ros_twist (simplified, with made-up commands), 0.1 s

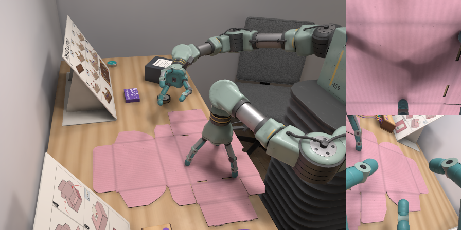R 635 -185 135, 43 89 -17, 90 -42 11, 75, tips 0 -45 146, 40 23 146, -40 23 146. L 532 22 14, 1 0 -100, -50 87 0, 142, tips 0 83 146, 71 -43 146, -72 -42 146. Base. Camera 850 680 675, -21 -79 -57, -97 23 4

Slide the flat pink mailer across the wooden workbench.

right_twist: {linear: {x: 0.000, y: 0.000, z: 0.000}, angular: {x: 0.00, y: 0.00, z: 0.00}}
right_gripper: {position: 0.076}
right_thumb: {thumb_x: 0.000, thumb_y: 0.000, thumb_z: 0.000}
right_index: {index_x: 0.000, index_y: 0.000, index_z: 0.000}
right_middle: {middle_x: 0.000, middle_y: 0.000, middle_z: 0.000}
left_twist: {linear: {x: -0.153, y: 0.027, z: 0.000}, angular: {x: 0.00, y: 0.00, z: 0.00}}
left_gripper: {position: 0.136}
left_thumb: {thumb_x: 0.000, thumb_y: 0.000, thumb_z: 0.000}
left_index: {index_x: 0.006, index_y: 0.009, index_z: -0.001}
left_middle: {middle_x: 0.000, middle_y: 0.000, middle_z: 0.000}
cmd_vel: {linear: {x: 0.000, y: 0.000}, angular: {z: 0.00}}
